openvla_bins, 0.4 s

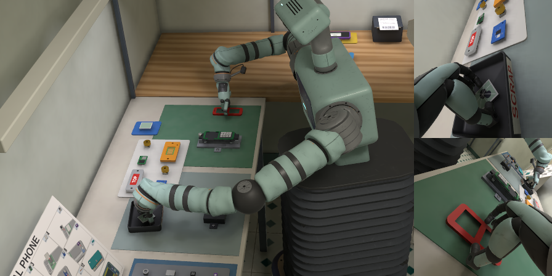R 78 -98 2285, 14 82 55, -16 57 -81, 28, tips 13 11 91, 13 66 92, 5 38 53. L -185 245 1853, 9 80 59, 53 47 -71, 20, tips 14 -17 91, 14 -62 91, 5 -38 54. Base. Camera 2096, -9 -80 -59

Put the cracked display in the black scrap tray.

128 128 128 128 128 128 108 128 124 130 128 132 128 128 128 128 128 128 128 128 128 128 82 127 132 128 128 124 128 128 128 128 128 128 128
